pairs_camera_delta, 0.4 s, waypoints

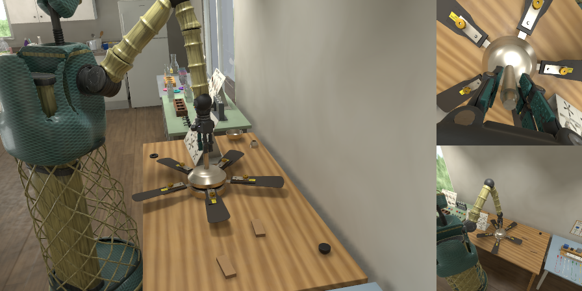R -63 10 1823, 4 92 38, -55 -30 78, 34. Base. Camera 1708, -4 -92 -39

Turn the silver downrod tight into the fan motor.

position x=+0 y=+0 z=+0 rotation rx=-1.8 ry=-43.7 rz=-18.2 grip=-21 | base forward=+0 left=+0 turn_left=+0.0
